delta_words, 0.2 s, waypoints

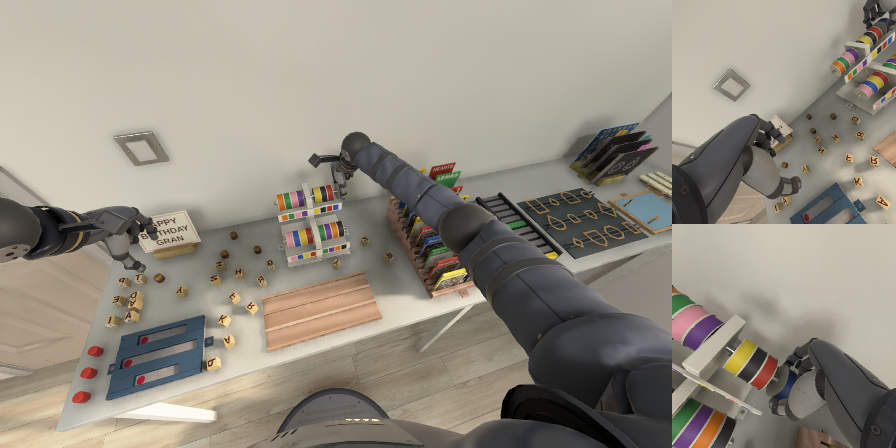R 11 544 597, 3 99 -10, -28 11 95, 30, tips 13 16 124, 15 77 125, 6 45 63, -10 43 56, -22 41 51. L -368 400 268, 0 100 0, 13 0 -99, 38, tips 15 -10 124, 15 -83 125, 6 -43 74, -10 -41 66, -22 -40 59. Base. Camera 1506, 0 77 64, 100 0 0

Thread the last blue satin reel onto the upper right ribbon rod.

R left 17 up 1 near 5 tipaway 0 close 15t502518497i502482497m500499501r500500500l500500500 L right 0 open 1t500500500i500500500m500500500r500500499l500500500 B500500500
